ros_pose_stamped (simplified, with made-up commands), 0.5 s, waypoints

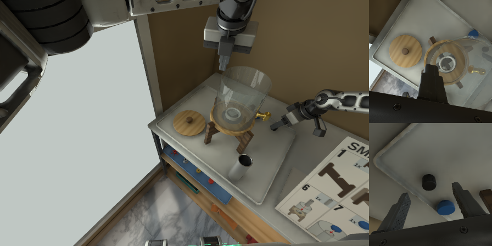R 502 -443 816, 32 14 -94, -41 91 0, 70. L 515 -138 1092, 29 -11 -95, -36 -93 0, 0. Base. Head -3 52. Camera 116 -4 1331, 62 -3 -78, -5 -100 0
right_pose: {position: {x: 0.5017, y: -0.4427, z: 0.8160}, orientation: {x: -0.205, y: 0.963, z: 0.037, w: 0.171}}
right_gripper: {position: 0.0699}
left_pose: {position: {x: 0.5152, y: -0.1381, z: 1.0919}, orientation: {x: 0.971, y: -0.183, z: 0.153, w: 0.029}}
left_gripper: {position: 0.0000}
base: {forward: 0.0000, left: 0.0000, turn_left: 0.000}
head: {pan: -0.051, tilt: 0.899}

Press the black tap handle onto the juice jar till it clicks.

right_pose: {position: {x: 0.5057, y: -0.4426, z: 0.8000}, orientation: {x: -0.201, y: 0.964, z: 0.036, w: 0.172}}
right_gripper: {position: 0.0388}
left_pose: {position: {x: 0.5150, y: -0.1382, z: 1.0919}, orientation: {x: 0.971, y: -0.183, z: 0.153, w: 0.029}}
left_gripper: {position: 0.0001}
head: {pan: -0.050, tilt: 0.896}
